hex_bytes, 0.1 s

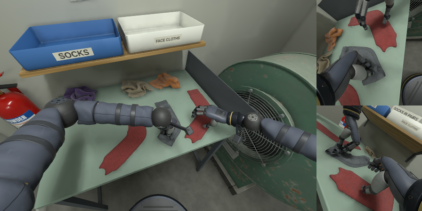R 209 543 375, -39 88 26, -73 -47 50, 62, tips 15 8 124, 21 85 125, 4 85 125, -12 86 122, -28 88 109. L 51 570 308, -9 98 -18, -45 -21 -87, 0, tips 17 -40 125, 22 -54 127, 4 -48 126, -12 -46 122, -28 -49 109. Base. Head 0 49. Camera 1400, 0 75 66, 100 0 0

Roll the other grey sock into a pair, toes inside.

8008008008008008005B28008008008008008008008008008008008008008008008048087F87E3801800FF0800800800800800800800800800800800800800800800800800800800800
